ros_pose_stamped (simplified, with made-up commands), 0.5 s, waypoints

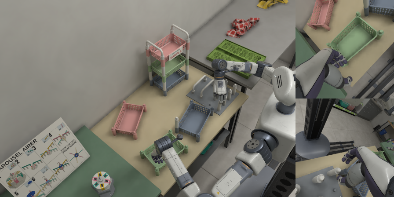R 409 -162 126, 0 0 -100, -57 82 0, 46, tips 15 16 124, 23 77 126, 6 77 125, -10 40 66, -22 39 59. L 455 404 146, -37 16 -91, -84 35 41, 42, tips 15 -19 124, 21 -75 125, 4 -75 125, -12 -76 122, -27 -78 109. Base. Camera 38 945 1508, 43 -48 -77, -81 -58 -9
right_pose: {position: {x: 0.4090, y: -0.1622, z: 0.1256}, orientation: {x: -0.301, y: 0.954, z: -0.001, w: 0.002}}
right_gripper: {position: 0.0457}
right_thumb: {thumb_x: 0.0151, thumb_y: 0.0163, thumb_z: 0.1240}
right_index: {index_x: 0.0234, index_y: 0.0768, index_z: 0.1257}
right_middle: {middle_x: 0.0058, middle_y: 0.0772, middle_z: 0.1254}
right_ring: {ring_x: -0.0097, ring_y: 0.0403, ring_z: 0.0659}
right_little: {little_x: -0.0216, little_y: 0.0386, little_z: 0.0595}
left_pose: {position: {x: 0.4549, y: 0.4044, z: 0.1460}, orientation: {x: 0.541, y: -0.815, z: -0.174, w: 0.114}}
left_gripper: {position: 0.0417}
left_thumb: {thumb_x: 0.0149, thumb_y: -0.0186, thumb_z: 0.1241}
left_index: {index_x: 0.0209, index_y: -0.0755, index_z: 0.1253}
left_middle: {middle_x: 0.0041, middle_y: -0.0752, middle_z: 0.1254}
left_ring: {ring_x: -0.0124, ring_y: -0.0758, ring_z: 0.1217}
left_little: {little_x: -0.0272, little_y: -0.0783, little_z: 0.1092}
base: {forward: 0.0000, left: 0.0000, turn_left: 0.000}

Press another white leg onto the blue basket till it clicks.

right_pose: {position: {x: 0.4070, y: -0.1611, z: 0.0799}, orientation: {x: -0.300, y: 0.954, z: -0.001, w: 0.001}}
right_gripper: {position: 0.0274}
right_thumb: {thumb_x: 0.0152, thumb_y: 0.0258, thumb_z: 0.1248}
right_index: {index_x: 0.0234, index_y: 0.0656, index_z: 0.1257}
right_middle: {middle_x: 0.0068, middle_y: 0.0679, middle_z: 0.1254}
right_ring: {ring_x: -0.0097, ring_y: 0.0404, ring_z: 0.0655}
right_little: {little_x: -0.0211, little_y: 0.0385, little_z: 0.0594}
left_pose: {position: {x: 0.4550, y: 0.4042, z: 0.1460}, orientation: {x: 0.540, y: -0.815, z: -0.174, w: 0.114}}
left_gripper: {position: 0.0418}
left_thumb: {thumb_x: 0.0147, thumb_y: -0.0183, thumb_z: 0.1242}
left_index: {index_x: 0.0209, index_y: -0.0757, index_z: 0.1252}
left_middle: {middle_x: 0.0041, middle_y: -0.0751, middle_z: 0.1254}
left_ring: {ring_x: -0.0124, ring_y: -0.0757, ring_z: 0.1217}
left_little: {little_x: -0.0272, little_y: -0.0782, little_z: 0.1092}
